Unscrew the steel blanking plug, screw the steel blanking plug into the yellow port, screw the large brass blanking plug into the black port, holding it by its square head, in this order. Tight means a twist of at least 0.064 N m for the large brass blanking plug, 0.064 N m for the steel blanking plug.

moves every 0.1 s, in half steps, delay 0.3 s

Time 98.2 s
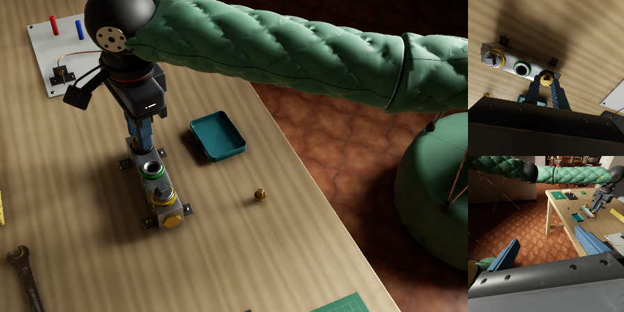C550 R545609513513538408406474476110e603674629 L468659391500600500438500579023e595612380

L504498500499398502500e485516530
L504498500499396502500
L504500500500396500500
L503496499500404500500
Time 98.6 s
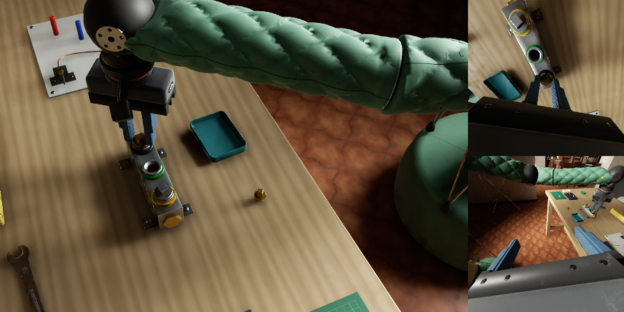C550 R545609513513538408406474476110e603674629 L468658391500600500401500512023e595614382

L503498499500440500500
hold
hold
L503496499500500500477
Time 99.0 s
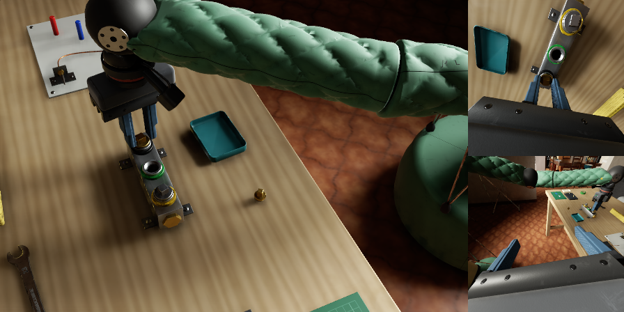C550 R545609513513538408406474476110e603674629 L468659391500600500418500443023e595618384

hold
hold
hold
hold
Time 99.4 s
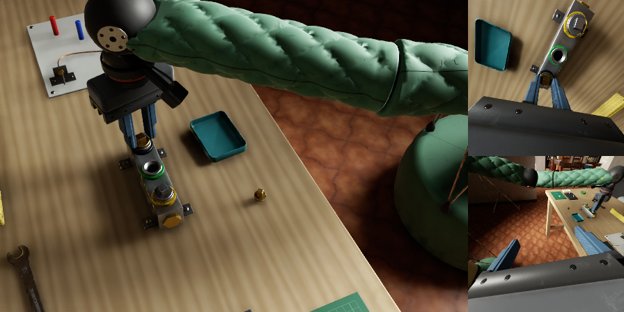C550 R545609513513538408406474476110e603674629 L468659391500600499420500440013e595618384

hold
L503496499502544501500
L503496499502588501500
L503498499500602500500
L503496499500602500500
L504496500500604500500
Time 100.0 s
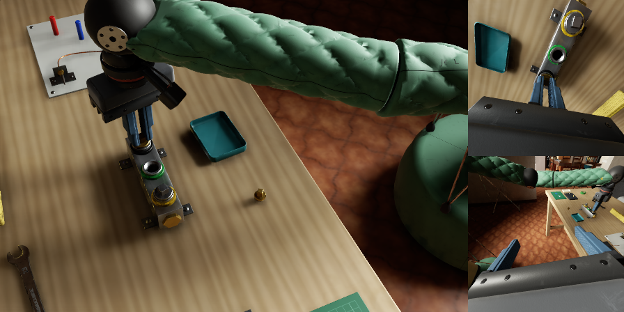C550 R545609513513538408406474476110e603674629 L468659391500600500413500451011e595618384

L504496500500602500500e488488514
L504496500500604500500
L504496500500602500500
L504498500500602500500
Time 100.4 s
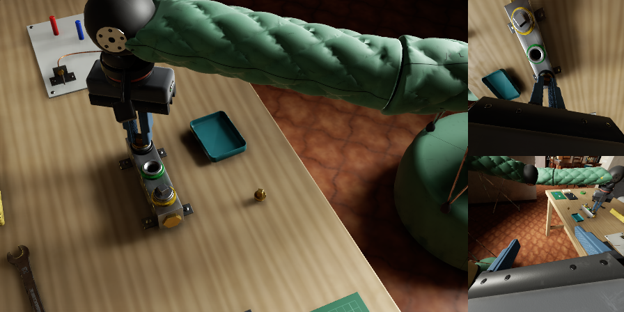C550 R545609513513538408406474476110e603674629 L468659391500600500404500527011e595614381

L505498498500602500500
L505498498500604500500
L505498498500604500500
L504498500500604500500
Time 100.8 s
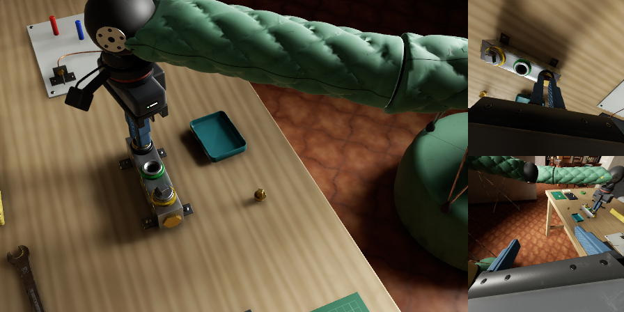C550 R545609513513538408406474476110e603674629 L468659391500600500450500587011e595612380

L504498500500604500500e486492520
L505498498500604500500
L505496498500602500500
L505496498500604500500
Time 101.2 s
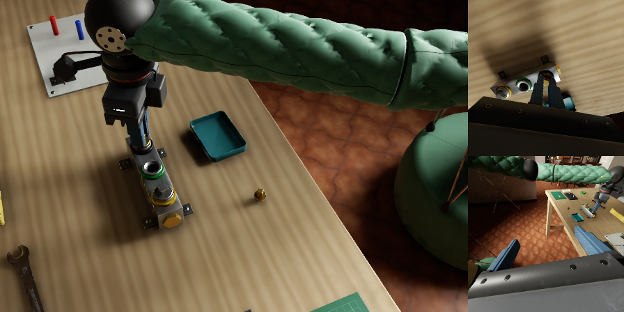C550 R545609513513538408406474476110e603674629 L468659391500600500527500596011e595608378

L504496497500602500500
L504496497500602500500
L504496497500602500500
L504496497500602500500e485496521
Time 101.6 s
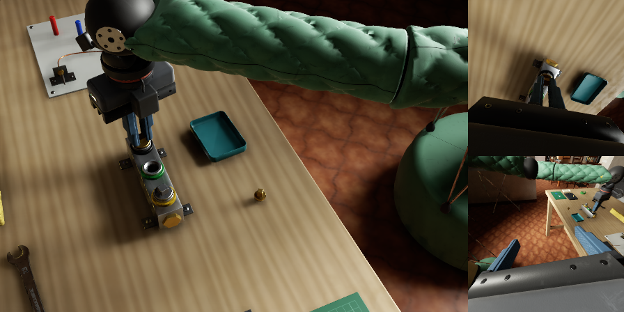C550 R545609513513538408406474476110e603674629 L468659391500600500587500549011e595606377

L504496497500598500500
L504496497500586500500
L504496497500568500500
L504496497500548500500
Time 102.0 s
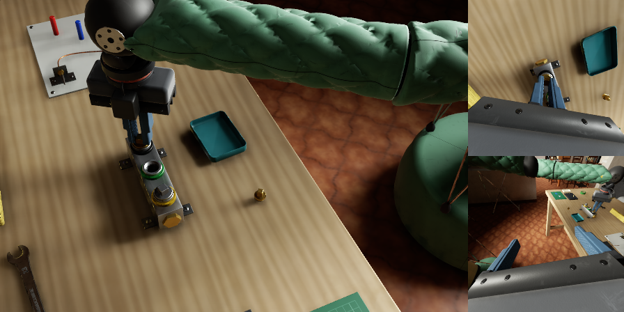C550 R545609513513538408406474476110e603674629 L468659391500600500599500483011e595604377

L504496497500534500500
L504496497500522500500
L504496497499514502500
hold
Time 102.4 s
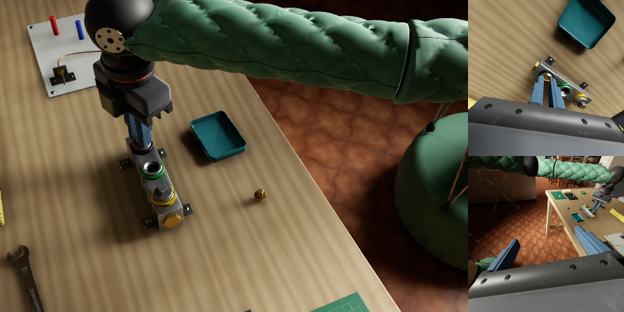C550 R545609513513538408406474476110e603674629 L468659391500600500570500429011e595603376

L504496497498502499500
hold
hold
L504496497500500500529
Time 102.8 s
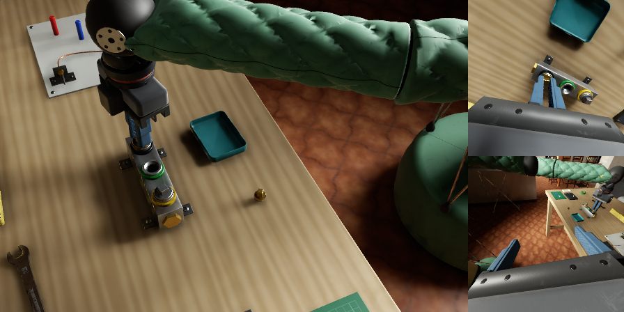C550 R545609513513538408406474476110e603674629 L468659391500600500561501421011e595602376

hold
hold
hold
hold
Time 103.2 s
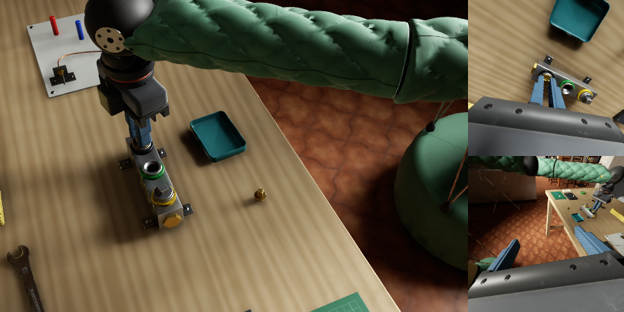C550 R545609513513538408406474476110e603674629 L468659391500600500561500421012e595602376

hold
L502488501
L502470501
L508450502500494504500
L517438502499480511500
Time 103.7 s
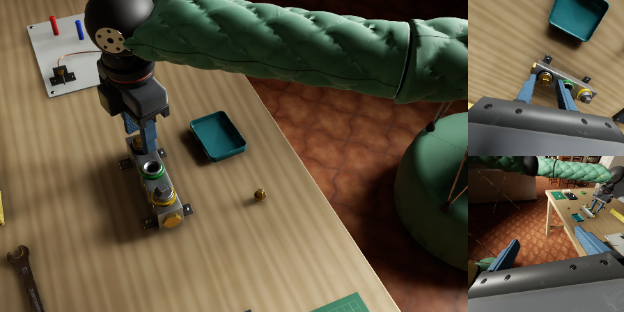C550 R545609513513538408406474476110e603674629 L468659390500600500561500421040e595602376

L526442502498466517500
R504496497 L531458504498458521500e532516462
L532468507501452525500
L532474507503452526500
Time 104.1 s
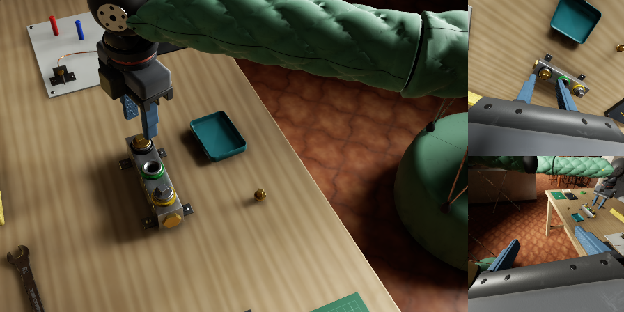C550 R545609513513538408406475476110e603674629 L469650391496600499566502425040e598599371

L534474508505452525500
L534474508507454526500
L532472507509454527500
L534470508511454528500
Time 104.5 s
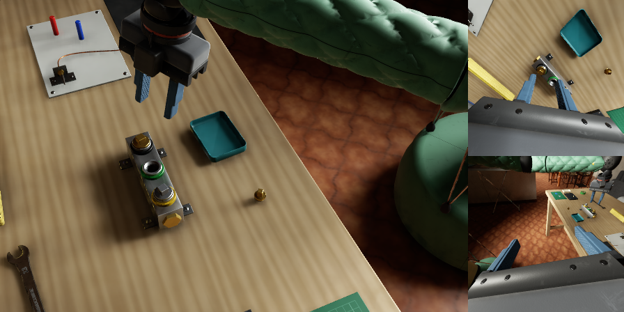C550 R545609513513538408406474476110e603674629 L476642393479598494586515452040e608602359

L534472508514454530500
L534472508517456529500
L530474506514462525500
L523478507512470521500
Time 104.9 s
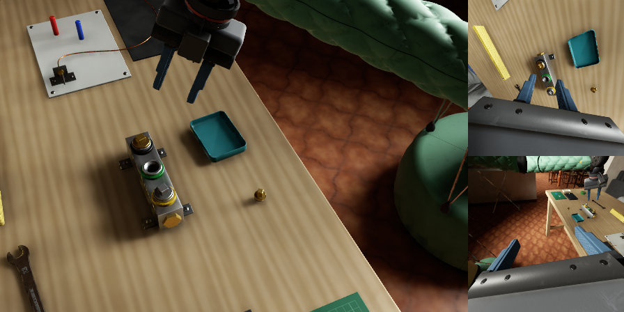C550 R545609513513538408406474476110e603674628 L483637394462592490592536486040e619606351

L520482505512478517500
L513488504508484511500
L508492502505490507500
hold
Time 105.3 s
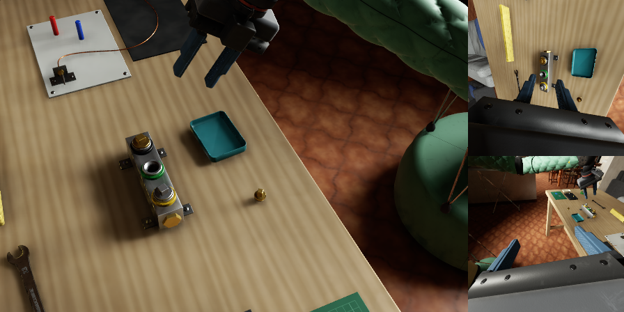C550 R545609513513538408406474476110e603674628 L488632396449585487584552514040e627610345

hold
hold
hold
hold
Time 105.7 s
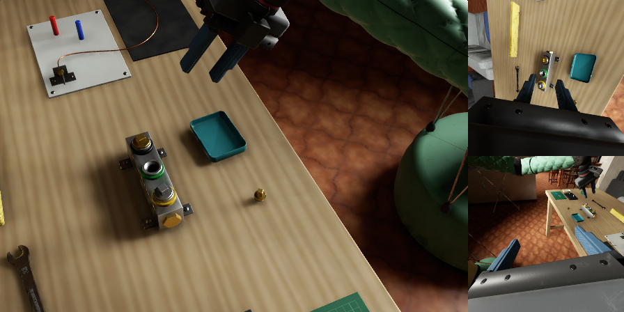C550 R545609513513538408406474476110e603674628 L491630396444582486578557526040e630612344

L501496503
hold
hold
hold
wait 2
